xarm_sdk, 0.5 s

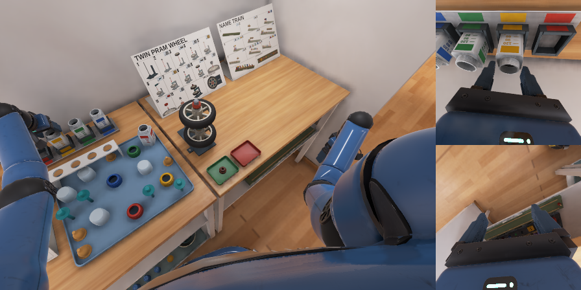R 367 -642 772, 0 0 -100, 0 100 0, 94. L 792 448 897, 50 7 -87, -14 99 -1, 55. Base. Head -19 55. Camera 98 -24 1509, 54 -19 -82, -33 -94 0
right.set_servo_cartesian([366.7, -642.0, 772.1, 180.0, 0.0, 180.0])
right.set_gripper_position(850)
left.set_servo_cartesian([792.0, 448.2, 897.5, -179.5, 30.1, -171.4])
left.set_gripper_position(495)
base.move(0.0, 0.0, 0.0)
head.move(-19.4, 54.9)

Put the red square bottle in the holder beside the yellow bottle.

left.set_servo_cartesian([778.1, 440.9, 904.8, -179.5, 30.0, -171.4])
left.set_gripper_position(504)
base.move(0.1, -0.1, 0.0)
